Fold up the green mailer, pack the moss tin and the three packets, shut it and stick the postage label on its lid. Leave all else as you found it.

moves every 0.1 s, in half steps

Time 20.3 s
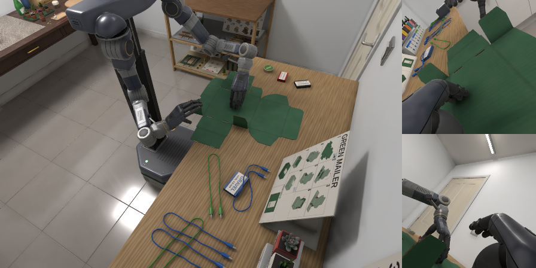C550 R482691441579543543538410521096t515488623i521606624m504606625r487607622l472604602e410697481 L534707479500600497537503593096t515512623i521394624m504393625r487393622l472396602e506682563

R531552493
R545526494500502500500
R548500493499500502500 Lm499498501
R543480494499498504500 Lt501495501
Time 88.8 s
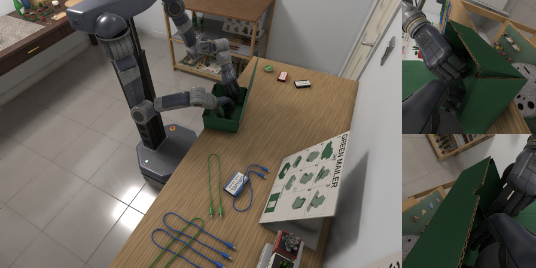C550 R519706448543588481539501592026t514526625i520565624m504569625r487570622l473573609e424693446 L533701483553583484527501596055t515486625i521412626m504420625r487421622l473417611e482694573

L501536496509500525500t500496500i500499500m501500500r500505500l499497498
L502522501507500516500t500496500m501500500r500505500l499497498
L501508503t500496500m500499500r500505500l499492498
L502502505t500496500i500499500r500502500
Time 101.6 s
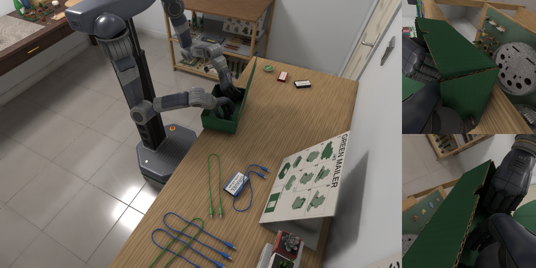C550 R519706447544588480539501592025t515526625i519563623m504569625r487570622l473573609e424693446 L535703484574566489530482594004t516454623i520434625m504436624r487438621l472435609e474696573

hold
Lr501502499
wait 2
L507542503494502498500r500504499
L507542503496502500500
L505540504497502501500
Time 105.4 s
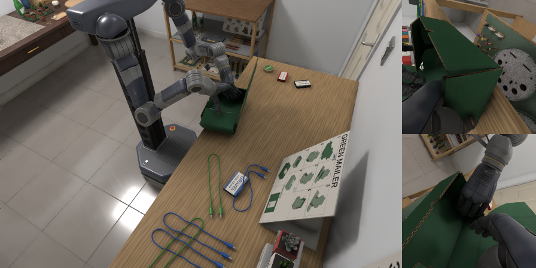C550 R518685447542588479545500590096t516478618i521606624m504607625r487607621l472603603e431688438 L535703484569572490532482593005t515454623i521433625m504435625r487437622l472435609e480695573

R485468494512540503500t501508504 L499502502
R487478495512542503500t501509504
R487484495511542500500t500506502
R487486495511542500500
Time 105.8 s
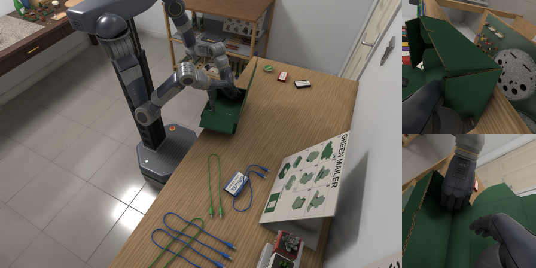C550 R515679445534591476570493571096t516487622i521606624m504607625r487607621l472603603e430689441 L535704484569572490531483593005t515454623i521433625m504435625r487437622l472435609e480695573

R488488493512542503500
R490490494512542503500
R490490494511542500500e498502506
R488490493511544500500
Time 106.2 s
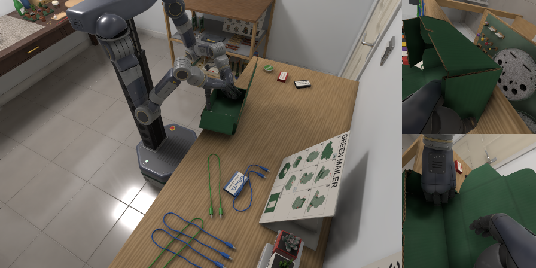C550 R512677443525594475589488544096t515488623i521606624m504607625r487607621l472603603e429690443 L535703484569572490531483593005t515454623i521433625m504435625r487437622l472435609e480695573

R488490493512544503500
R488490493512542503500
R490490494511542500500
R488490493511542500500
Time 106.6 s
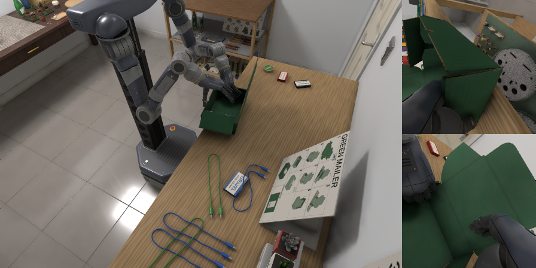C550 R509675441516596477598487512096t515488623i521606624m504607625r487607621l472603603e431690444 L535704484569572490531483593005t515454623i521433625m504435625r487437622l472435609e480695573

R488490493512542503500
R488488493512542503500
R488490493510542502500
R490490494510538502500
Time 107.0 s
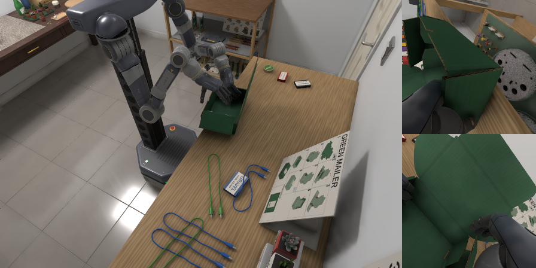C550 R506673440508598482597488479096t515488623i521606624m504607625r487607621l472603603e435689445 L535704484569572490531483593005t515454623i521433625m504435625r487437622l472435609e480695573

R493494495506524500500
R496498499
hold
hold
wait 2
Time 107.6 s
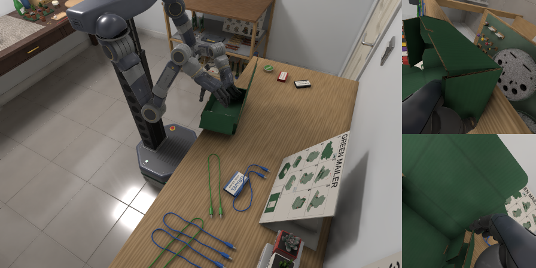C550 R506672439506599484594489468096t515488623i521606624m504607625r487607621l472603603e437688445 L535704484569572490531483593005t515454623i521433625m504435625r487437622l472435609e480695573

R499498502
R499498504
hold
hold
R499500502
hold
hold
hold
hold
Li499508498m500506498r501503499
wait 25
Lt500484493i500507499r500502499
hold
hold
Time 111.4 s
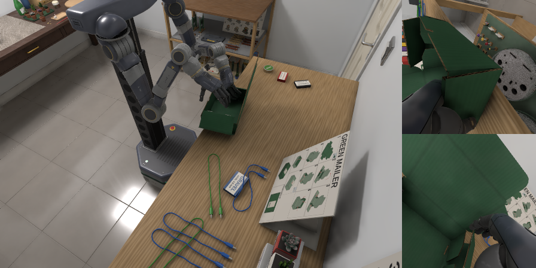C550 R506672440506599484594489468096t515488623i521606624m504607625r487607621l472603603e437688445 L535704484568572490532483593005t514454623i520433625m504435625r488437621l472435609e480695573

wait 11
Rt500498499i500503499m500501499
Rt500491496i500511495m500506496r500503498l500502499
Rt500483491i500516490m500513491r500511494l499506496
Rt501479486i500523484m500520486r500515490l498515488
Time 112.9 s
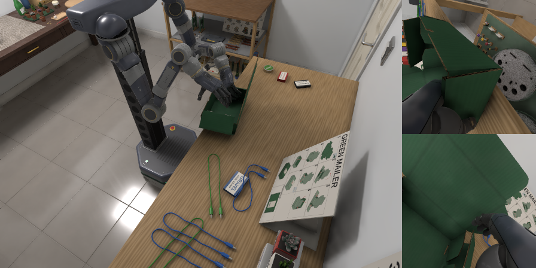C550 R506672440506599484594489468096t515476617i521618617m504615619r487613618l472606601e437688445 L535704484568572490532483593005t514454623i520433625m504435625r488437621l472435609e480695573

Rt499485487i500515488m500514489r500516489l498517485
Rt499493493m500511492
Rt499497497m500506496r500508493
Rt500499499i500500499r500506495 Li500507498r500501500
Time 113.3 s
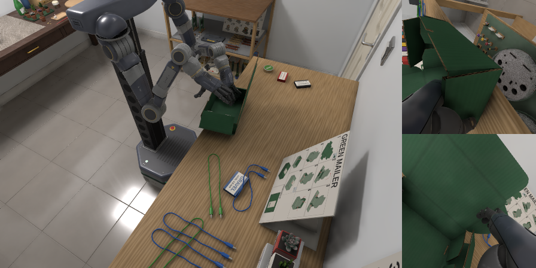C550 R506672440506599484594489468096t515464607i521630607m504630609r487628607l471619590e437688445 L535704484568572490532483593005t514454623i520433625m504435625r488437621l472435609e480695573

Rt500502501i500495503m500497502r500497502l500499501
R502508505507500499500t500509507i500488509m500488509r500493506l501496504
R504520510514500497500t500508507i500498501m500499500r500495505l500501499
R505528515519498497500t500508505i500496502m500498500r500496503l500501499
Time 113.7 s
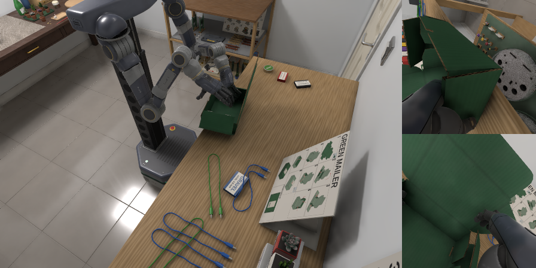C550 R507675441507599491594490468096t515471613i521623612m504625613r487623611l471617592e435689446 L535704484568572490532483593005t514454623i520433625m504435625r488436621l472435609e480695573

R505530515517498496500t501500500i500496503m500495503r500496503l500499501
R504532512515500495500t501500500i500498503m500496504
R503534510515500495500t500499500i500498502m500497503
R501534507510500497500t499501501i500497502m500498502r500499501
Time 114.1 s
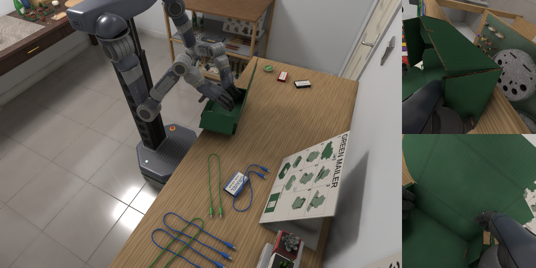C550 R508683444510599502594491467096t516472614i521620615m504621616r487619614l472616594e429693451 L535704484568572490532483593005t514454623i520433625m504435625r488436621l472435609e480695573

R500532504505500498500t499502501i500497502
R499530502t500503502
R498530499t500509504i500495502m500497501
R497520501t500500501i500500501m500499501
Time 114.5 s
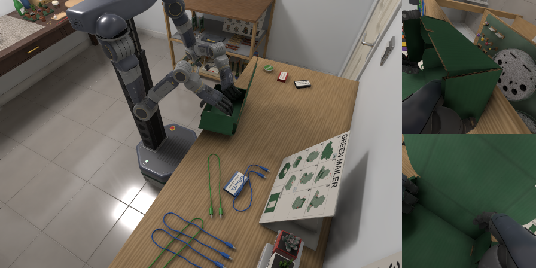C550 R508689444511599504594491467096t515478617i521616617m504618618r487619614l472616594e424695455 L535704484568572490531483593005t514454623i520433625m504435625r488436621l472435609e480695573

Rt500504502i500498501m500499501
R500500500500500500500t500497499i500502499m500501500
hold
hold
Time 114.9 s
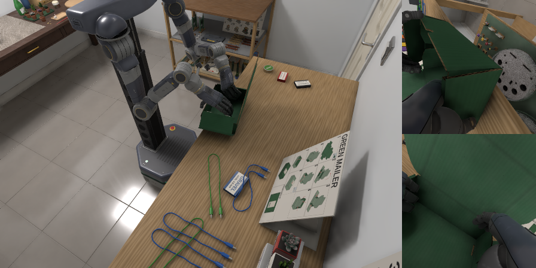C550 R508690444511599504594491467096t515476617i521617617m504618618r487619614l472616594e423695456 L535704484568572490532483593005t514454623i520433625m504435625r488436621l472435609e480695573

R494498489
R489500474
R486502466
R487506469
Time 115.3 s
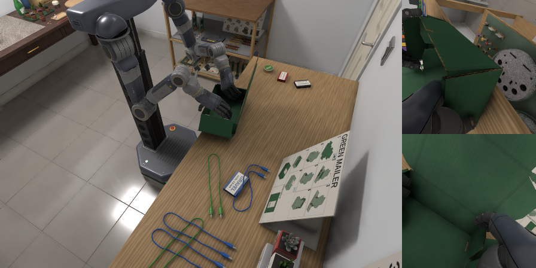C550 R506690438511599504594491467096t515476616i521618617m504618618r487619614l472616594e422696456 L535704484568572490531483593005t514454623i520433625m504435625r488436621l472435609e480695573

R492510482
R496514494l500501499
R497512501l501500500 Lm501507497
R499504502500500500500l500499500
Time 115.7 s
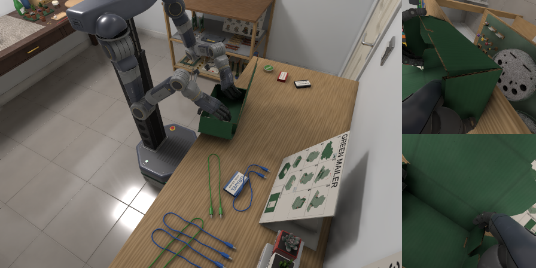C550 R505693437511599504594491467096t515476616i521618617m504618618r487619614l472615594e420696457 L535704484568572490532483593005t514454623i520433625m504435625r488436621l472435609e480695573

Rl499500500
Rl499500500
hold
Rt500501501i500498502m500497502r500496502l500498502
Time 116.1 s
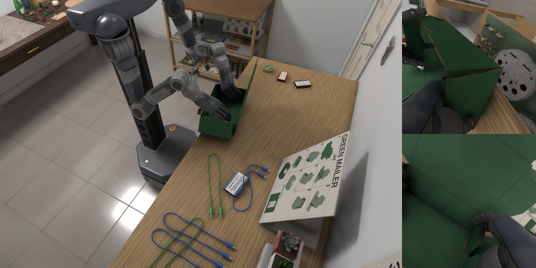C550 R506693437511599504594491467096t515476616i521618617m504618618r487619614l471615594e420696457 L535704484568572490532483593005t514454623i520434625m505435624r488437621l472435609e480695573

R498502499t500505503i500496503m500495503r500494504l500496504 Lt500486494i500506499m500505498
R498504499i500495503m500495503l500495504 Lt500487495i500505499
R498506499i500494503m500495503r500495503l500495504 Lt500488495
R500508500t500499499i500495503m500496503r500493504l500496503 Lt500489495i500505499
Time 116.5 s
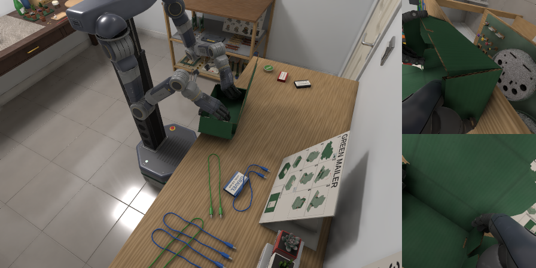C550 R506693436512599503594490467096t515479619i521612621m504612622r488617616l472610599e420696457 L535704484568572490531483593005t514454624i520433625m504435624r488436621l472435609e480695573

Rt500501500i500499500m500501500r500492504l500496503
R502510501t500506502i500499500m500500499 Lt500489496i500504499m500505498
Rt500511504i500497501m500499499
R501512503i500497501 Lt500490496
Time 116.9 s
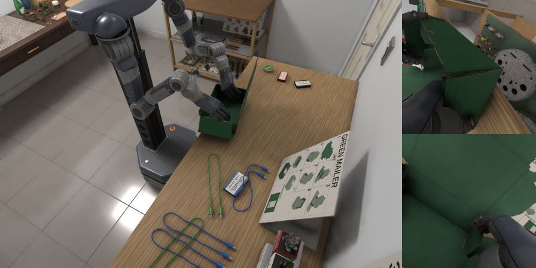C550 R506693436513599503594489467096t515482619i521609622m504611622r488616618l472606601e420696457 L535704484568572490531483593005t514454624i520433625m504435624r488436621l472435609e480695573

Rt500510503i500495502m500497501r499491504l500498501
Rt500509503i500496502m500497502
Rl500498501
Rt501506502i500497501m500498501r500497500l500499501
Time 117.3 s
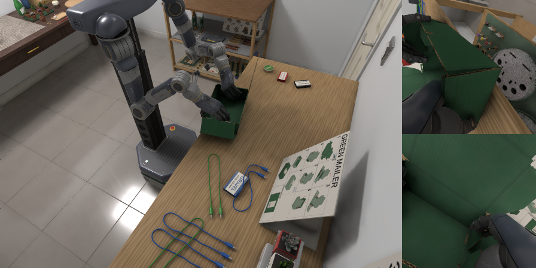C550 R506694436511599504594491467096t514490622i521604624m504608623r487607622l472604602e420696457 L535704484568572491531482593005t514455624i520434625m504436624r488437621l472435609e480695573

R497498501503500499500t501507502i500497501m500497501l500498501
R498498499509498495500t501503501i500499501m500498501
R499498497516498491500t501504502i500498502m500496502r500495500l500496502
R497498497522498489500t501501501i500499501 Lm500503499r500501500
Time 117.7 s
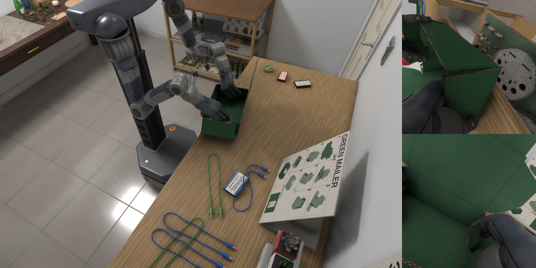C550 R506694436515598513594490468096t515491623i521602625m504605625r487603621l472601604e419696458 L535704484568572491531482593005t514455624i520434625m504436624r488437621l472435609e480694573

R497498497522498489500t500501501r501495500l500497502
R499500497514498493500t500499500
Ri500501500
Rt499499500
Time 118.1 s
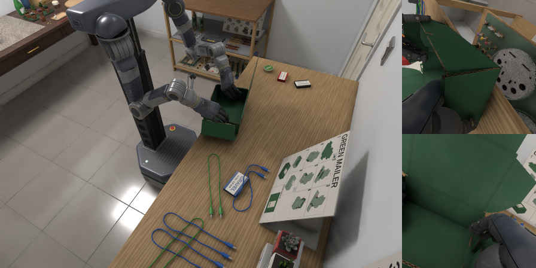C550 R506694436519596521594489468096t516488623i521603625m504603626r487600621l472599605e418697458 L535704484568572491531482593005t514455624i520434625m504436624r488438621l472435609e480694573

Rt499500500i500501500m500501500
R497500501
Ri500501500r500501501l500501499
R497500501i500502500m500501500r500502501l500503498
R495502502m500501500r500502500l500505497
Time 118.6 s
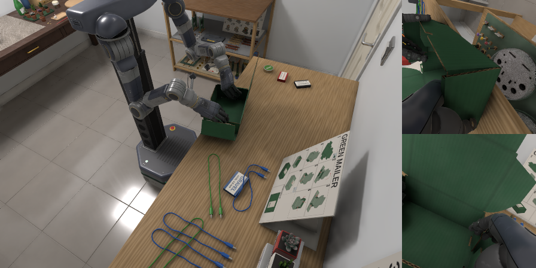C550 R506694436519596521594489468096t516488623i521603625m505604626r487601622l473598605e418697459 L535704484568572491531482593005t514455624i520434625m504436624r488438621l472435609e481694573

Rr500504500l499506497
R497500503i500501500m499501500r500505500
R497500503i500501500
Rm499501499r501503500
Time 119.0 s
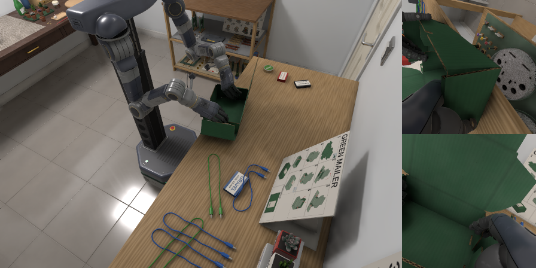C550 R505694436519596521594489468096t515488623i521605624m504606626r487607622l472604603e417697459 L535704484568572491531482593005t514455624i520434625m504436624r488438621l472435609e480694573

R497500501t499501500
Rt500501500
hold
hold
Rr500499499
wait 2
Rm499500501 Lt501488495i500503499m501502499r500501500
Rr501499500
hold
Rr501499501
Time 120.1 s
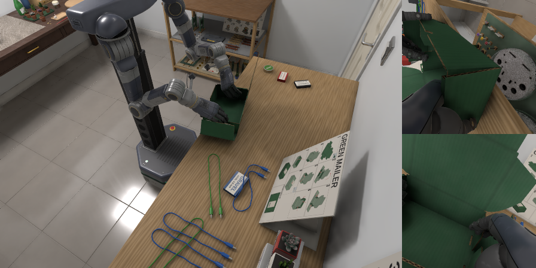C550 R505694436519596521594489468096t515489623i521605624m504605626r487606621l472604603e417697459 L535704484568572491531482593005t514455624i520433625m505435624r488438622l472435609e480694573

R499496502t500499501r501500501
R504480501505500498500t500490495i500509495m500508495r501509496l501504497
R507464503512498498500t500485491i500515491m500514491r501516491l500514489
R513468510521494496500t504483487m500514490r502516490
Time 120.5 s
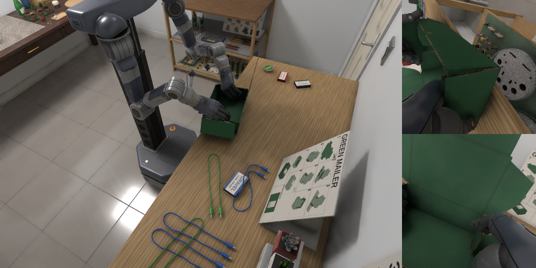C550 R506689437520594527594489469096t515477617i521615620m504615620r488617616l473611597e420696456 L535704484568572491531482593005t514455623i520433625m505435624r488438622l472435609e480695573

R519484518528492494500t499490493m500512492r500510492
R514504519528492494500t500497498i500504496m500505497r499503497l499504496
R509518514521494496500t497501501m500501500r499500500
R503528510t500501501i500501499
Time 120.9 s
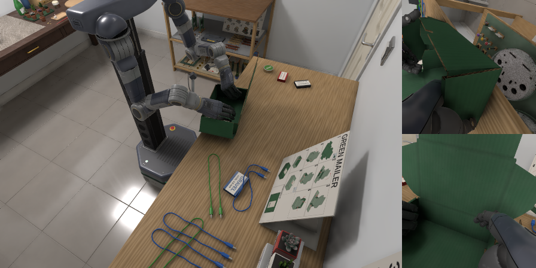C550 R510691441521587544596491472096t515471613i521620614m504622615r488623611l472616593e421696455 L535704484568572491531482593005t514455623i520433625m505435624r488437622l472435609e480695573

R498530506503500499500t500501501r500499501
R493524506t500501501
R492520503t499500500r500498502l499500500
R494518504t499503502i500498501m500499500r500494504l500496504
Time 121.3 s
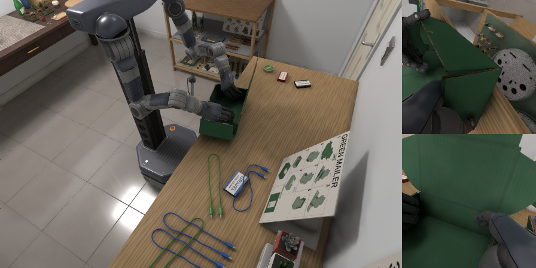C550 R509695442522587544595491472096t517471613i521621614m504621616r488622612l472616594e418697459 L535704484568572491531482593005t514455623i520433625m505435624r488437622l472435609e480695573

Rt499505503i500496502m500498501r500493505l500496503
R499506502
hold
hold
hold
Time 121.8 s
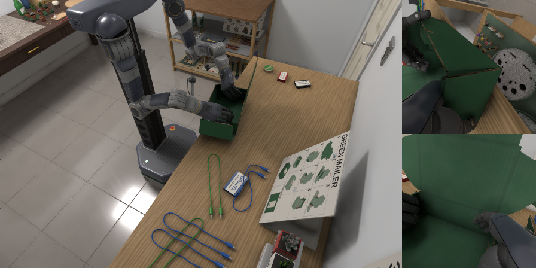C550 R508695442521587544595491472096t517472614i521617616m504619616r489617616l471613595e418697459 L535704484568572491531482593005t514455623i520433625m505435624r488437622l472435609e480695573

R500504500500502500500
hold
R500502500503502499500
R501502498503504499500
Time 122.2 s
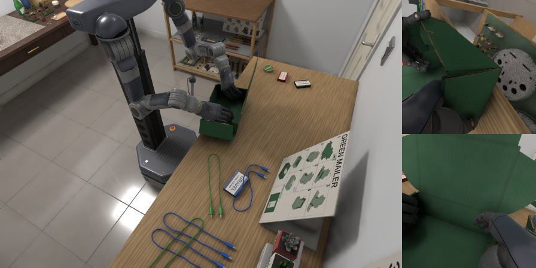C550 R509695441522587544595491471096t517472614i521617616m504619616r489616616l471613595e418697459 L535704484568572491531482593005t514455623i520433625m505435624r488437622l472435609e480695573

R501502498500504500500
hold
hold
hold
R500502500t484502501i501495504m500495505r497493504l499496504
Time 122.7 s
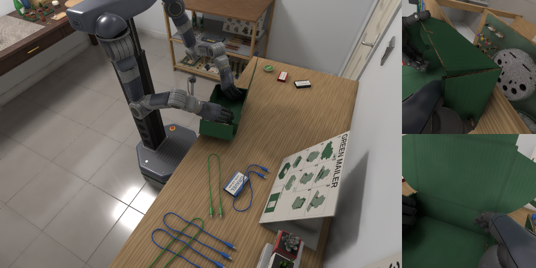C550 R509695441522587544595492469096t517472614i521617616m504619616r489616616l471613595e418697459 L535704484568572491531482593005t514455623i520433625m505435624r488437622l472435609e480695573

Rt485504502r497494504
Ri500495504m500495505
Rt497504501i500494503m500495504r498501500l502498502
Rt500503501i500494503m500495504r498503499
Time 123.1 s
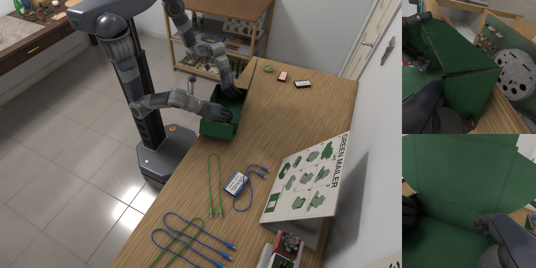C550 R509694441522587544595491469096t508475616i521611621m504614622r488612620l469611598e418697459 L535704484568572491531482593005t514455623i520433625m505435624r488437622l472435609e480694573

Rt501502501i500494503
Rt497501500i500494503l501500500
hold
hold
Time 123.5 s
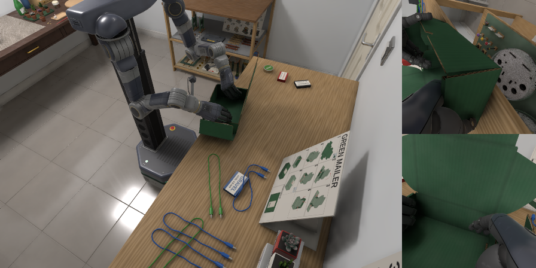C550 R509694441523587544595491469096t509476617i521604625m504610625r488614619l470611598e418697459 L535704484568572491531482593005t514455623i520433625m505435624r488437622l472435609e480695573

hold
Lt500491497i500502500m499502500
Lt500493497i501501500m499501500
Lt500495498i501500500
Lt500496498m500501500
Lt500497499
Lr500501500
Lt501497499
Li500499500m500500501
Lt501497499
Lt500498499
Lm500501499
R498506499 Lr500500499
